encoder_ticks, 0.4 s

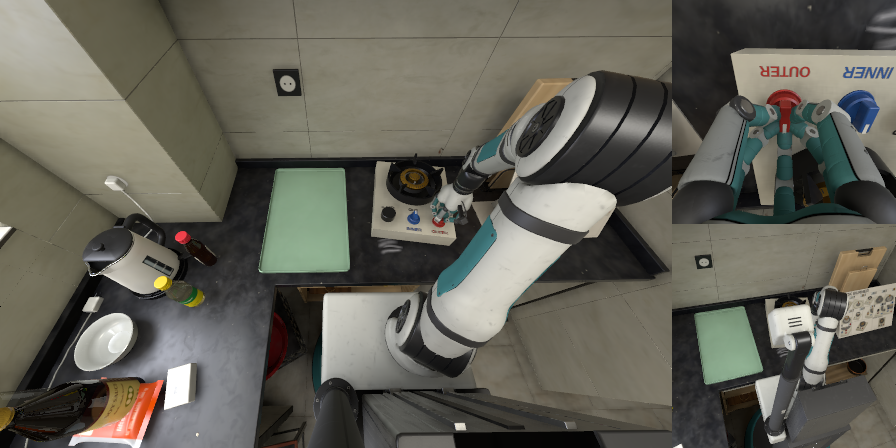R joints 27 17 121 1 43 -56, 454 -194 99, 0 1 -100, 88 48 1, 11, tips 0 -16 144, 16 -2 144, 8 8 145, -7 11 144, -10 -4 145. Torso joints 588. Base. Camera 9 186 760, 53 0 -85, -1 -100 0
2353,2237,3424,2061,2532,1409,11,0,-16,144,16,-2,144,8,8,145,-7,11,144,-10,-4,145,588,0,0,2048

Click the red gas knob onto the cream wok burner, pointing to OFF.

2353,2236,3424,2062,2530,1406,0,0,-1,135,-8,2,128,-10,-14,126,6,-8,128,14,5,126,587,0,0,2048
